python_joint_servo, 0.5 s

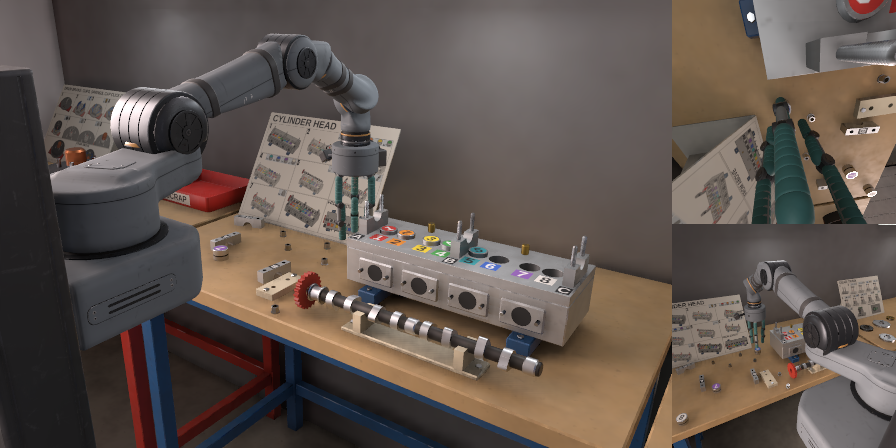R joints -23 21 69 51 -20 71 36, 704 70 890, -1 0 -100, -81 -58 1, 46. Torso joints 822. Base. Camera -318 -641 1359, 75 56 -34, 60 -80 0
arm.servo_j([-0.395, 0.374, 1.198, 0.894, -0.348, 1.241, 0.633])
arm.gripper.move(0.046)
torso.move(0.822)
base.move(0.000, 0.000, 0.000)

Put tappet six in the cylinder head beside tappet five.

arm.servo_j([-0.407, 0.391, 1.215, 0.907, -0.325, 1.187, 0.637])
